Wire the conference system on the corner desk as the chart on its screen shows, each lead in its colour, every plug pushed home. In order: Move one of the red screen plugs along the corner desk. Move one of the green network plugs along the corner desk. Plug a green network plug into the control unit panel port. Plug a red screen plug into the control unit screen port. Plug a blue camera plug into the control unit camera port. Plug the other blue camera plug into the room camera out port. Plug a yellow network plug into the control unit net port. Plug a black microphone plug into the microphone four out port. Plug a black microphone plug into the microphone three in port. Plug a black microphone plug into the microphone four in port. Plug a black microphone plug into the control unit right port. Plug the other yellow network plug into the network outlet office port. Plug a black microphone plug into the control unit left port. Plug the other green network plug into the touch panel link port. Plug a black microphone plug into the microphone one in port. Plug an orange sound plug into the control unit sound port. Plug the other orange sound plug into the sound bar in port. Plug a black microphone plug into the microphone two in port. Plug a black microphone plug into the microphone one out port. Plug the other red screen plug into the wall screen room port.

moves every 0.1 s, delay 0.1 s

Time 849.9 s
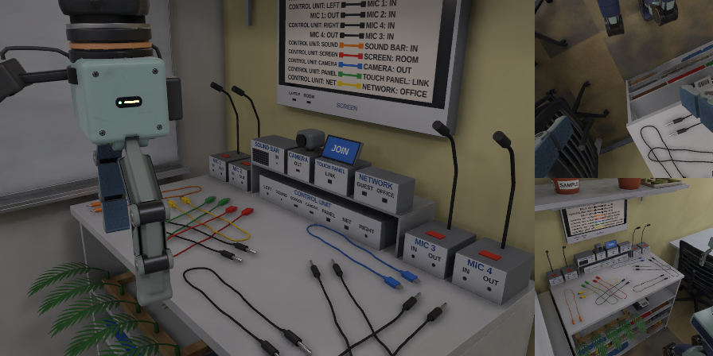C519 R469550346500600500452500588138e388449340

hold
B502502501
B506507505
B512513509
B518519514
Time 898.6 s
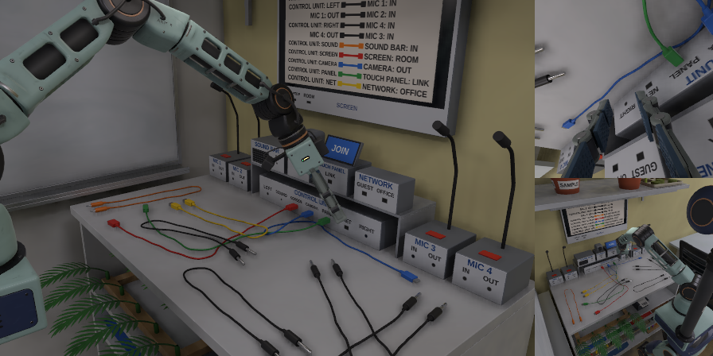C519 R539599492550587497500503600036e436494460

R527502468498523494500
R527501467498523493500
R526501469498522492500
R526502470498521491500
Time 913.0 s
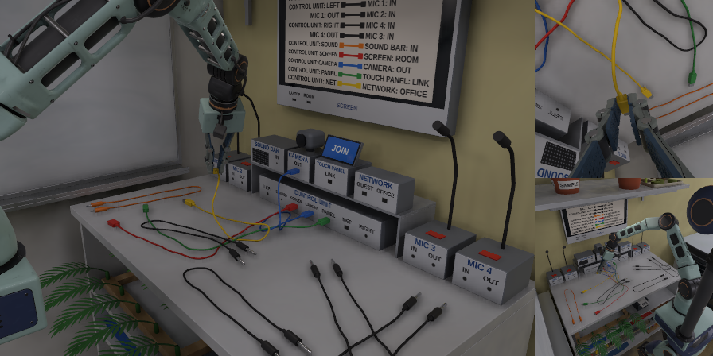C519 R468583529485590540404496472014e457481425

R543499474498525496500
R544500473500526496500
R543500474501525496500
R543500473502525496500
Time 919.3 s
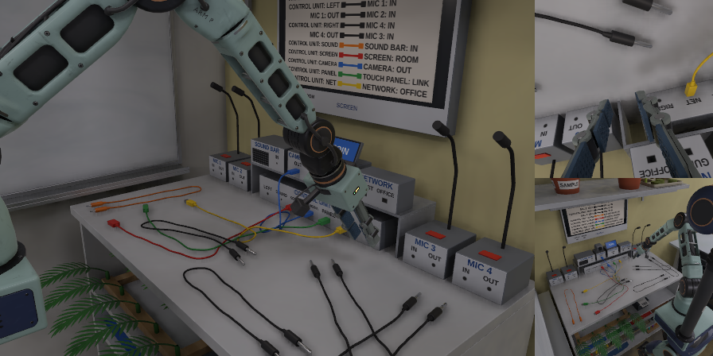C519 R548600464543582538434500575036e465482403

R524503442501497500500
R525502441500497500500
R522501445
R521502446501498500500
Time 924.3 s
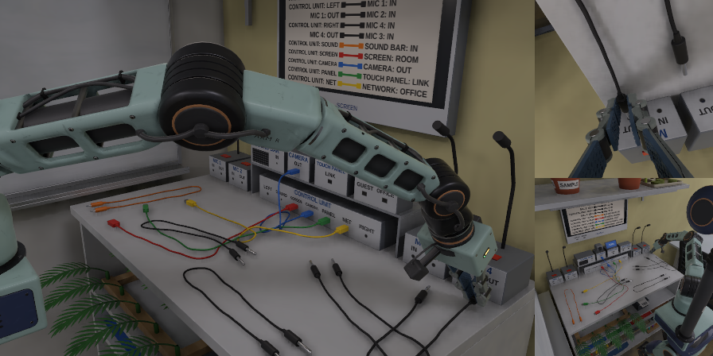C519 R591610430545582537437500578013e483518379

R505500504
R505500504
R504500504
R505500504
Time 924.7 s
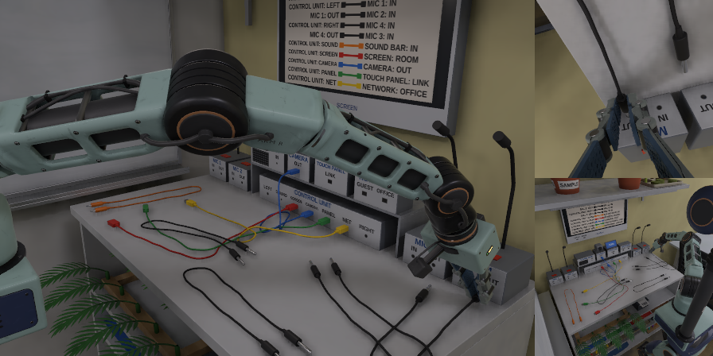C519 R592610431545582537437500578013e484520381

R506500505
R506500505
R506500505
R507500506500500499500
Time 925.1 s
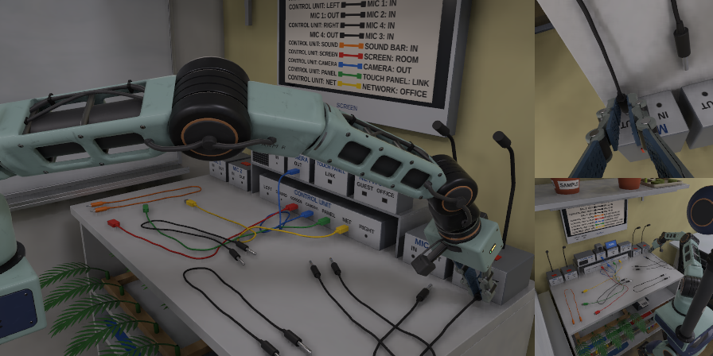C519 R594610433544582536437499578013e485522383

R508501507
R509501507
R508501507
R509501507
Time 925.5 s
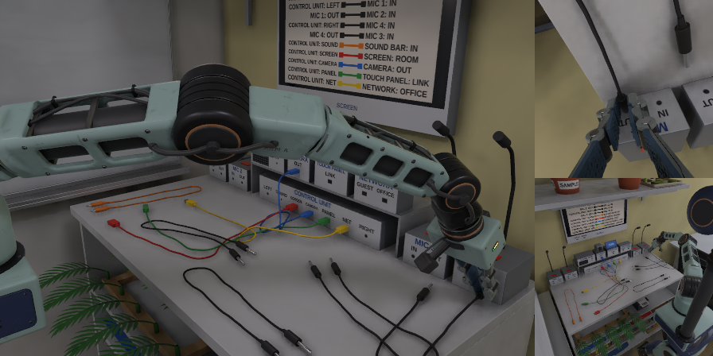C519 R595610434544582536437500577013e485524385

R509501508
R501501500500500500500
R500501500501500499500
hold
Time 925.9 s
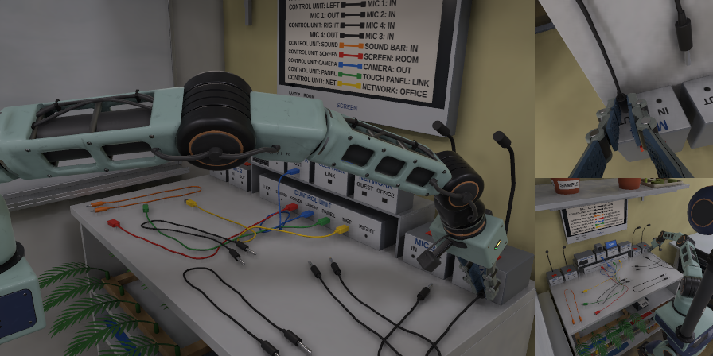C519 R596610435543583536437500577013e486526387

hold
hold
hold
R501501501500500500524
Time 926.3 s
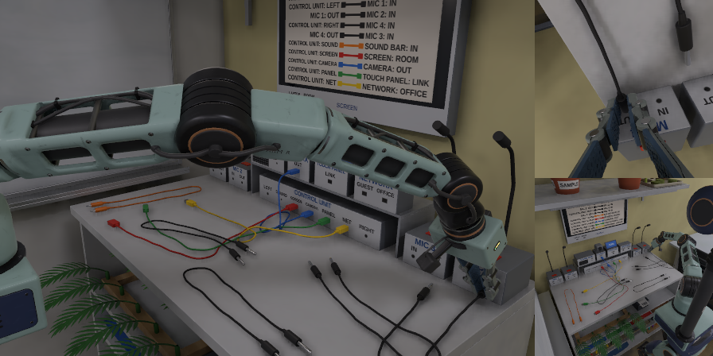C519 R596610435544582536437500577013e486525386

R500500501500500499500
hold
hold
hold
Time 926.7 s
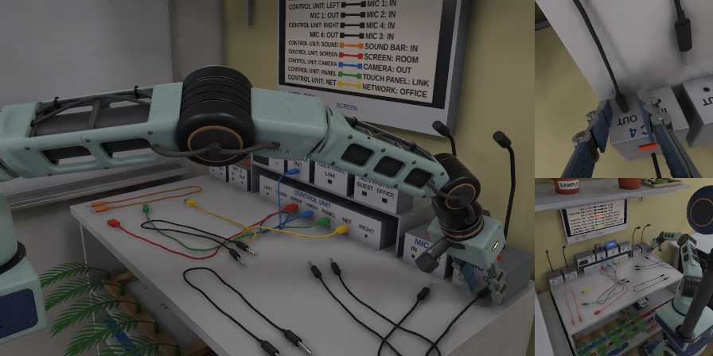C519 R596610435545582536437500577037e486524386

R496492496
R489481492
R476475492500497500500
R462478497500493500500
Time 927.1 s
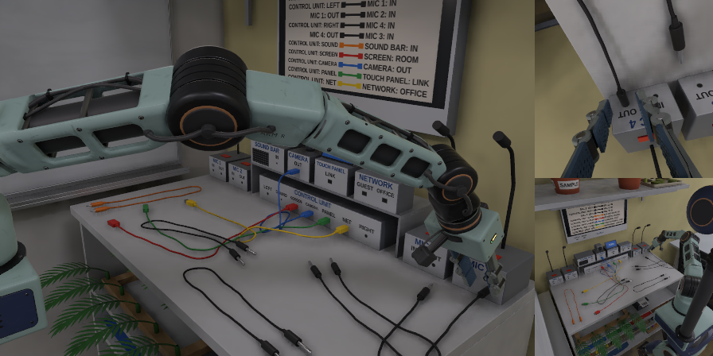C519 R593605433545582536437501577037e484519383

R455486504500489501500
R454495509500487501500
R463501511501489501500
R473501509501492500500
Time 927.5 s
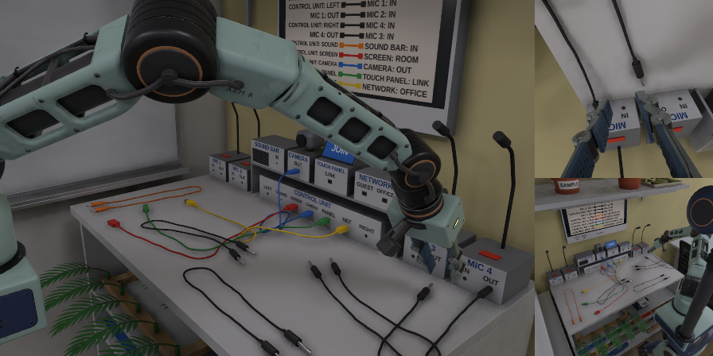C519 R574600434539582543425501566037e477503372

R485501505500495500500
R494501502
R499501501500499501500
hold
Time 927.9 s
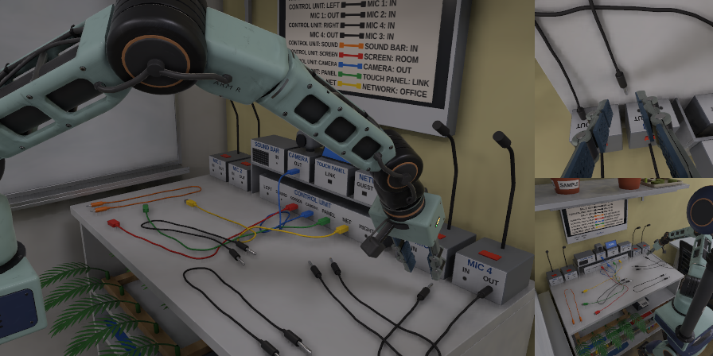C519 R568600436537581545422501562037e475500368

hold
R502510503500499501500
R506523507500498501500
R506529508500498501500
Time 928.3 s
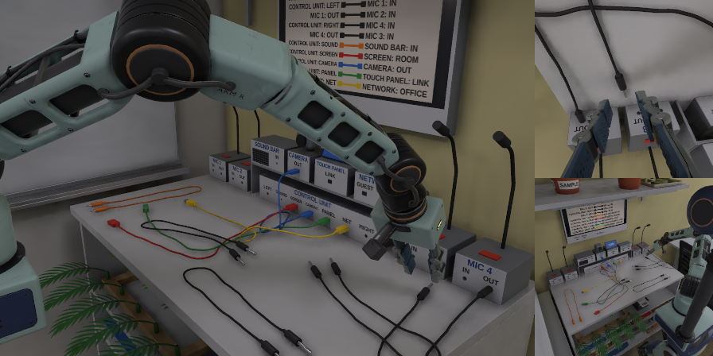C519 R569603437535582546421500561037e476502369

R504527505
R501519502
R501513501
R500506500
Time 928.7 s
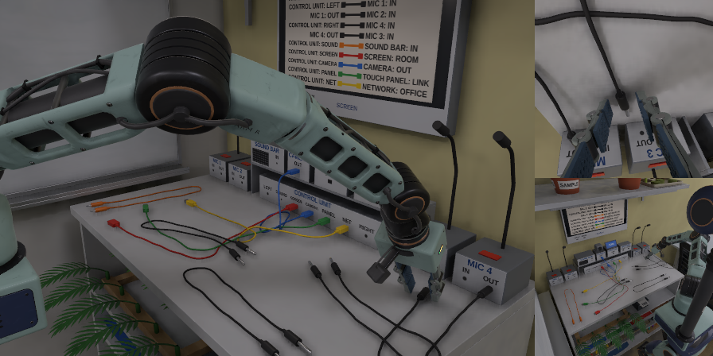C519 R570614439534582546420499560037e480511371

hold
hold
R500502500500500501490
R500502500500500501490
R499503500500500500464
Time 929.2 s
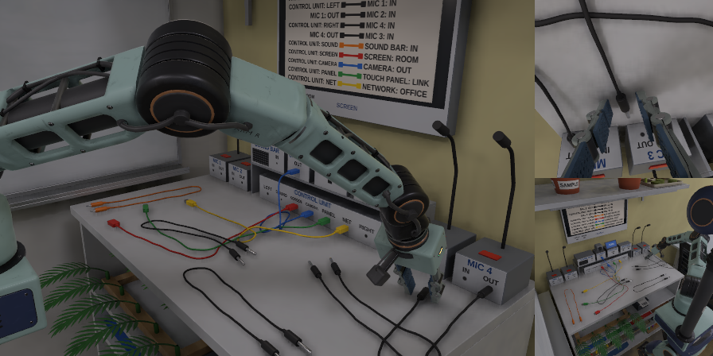C519 R570614439534582546420499560036e480512371

R498502501
hold
hold
R499497501
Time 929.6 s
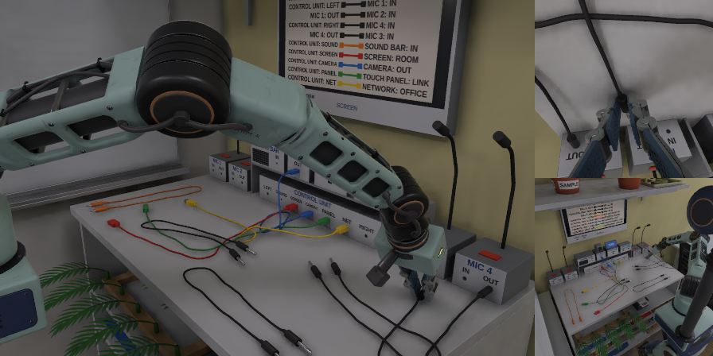C519 R570614439534582546420499560013e480512371

R497486501499501500500
R492475507499504500500
R480475523500509501500
R474483537500513501500
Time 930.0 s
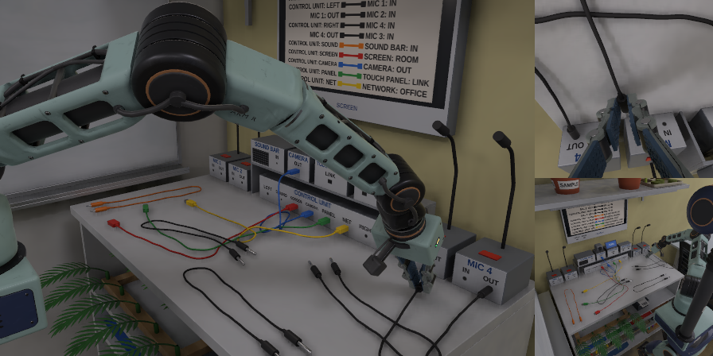C519 R568609440535582545422500562013e478506372

R478497543499514500500
R488507538499512500500
R499513525
R506513512500502500500
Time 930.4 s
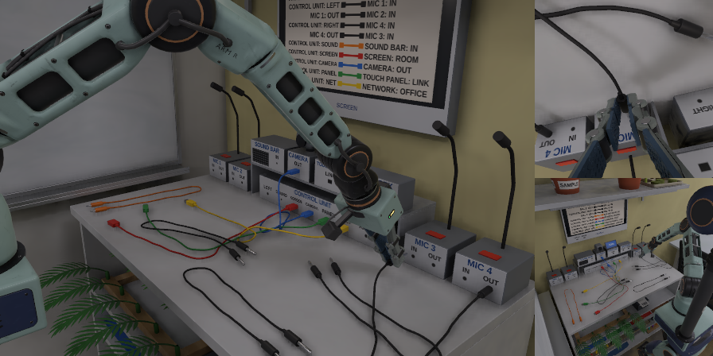C519 R559606457543582537435499576013e473492394

R505508504
hold
hold
R500500500
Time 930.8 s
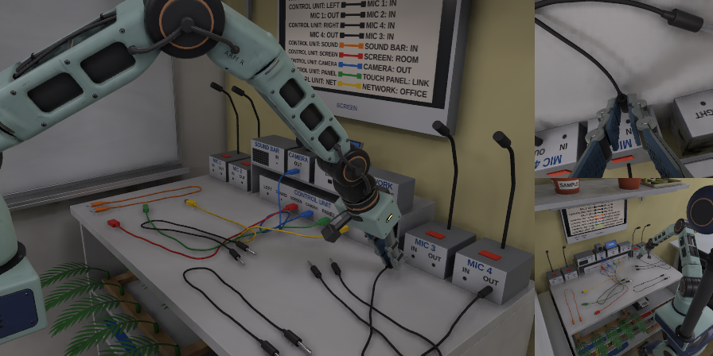C519 R561610460543582536437499577013e475495399

R501501500
R503501499501499499500
R505501499
R506500500501500499500
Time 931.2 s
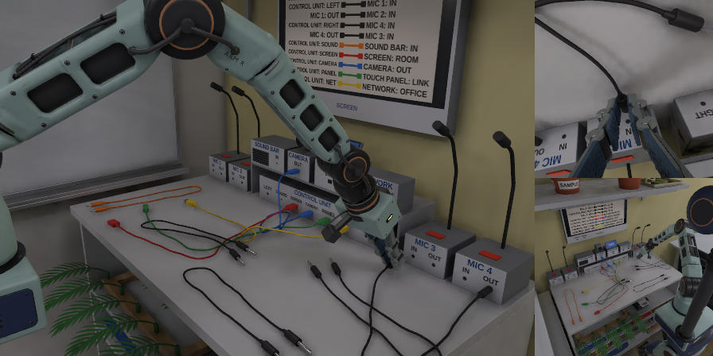C519 R561610460544582537436499577013e475495398

R505500502
R504500503
R504500504
R504500504
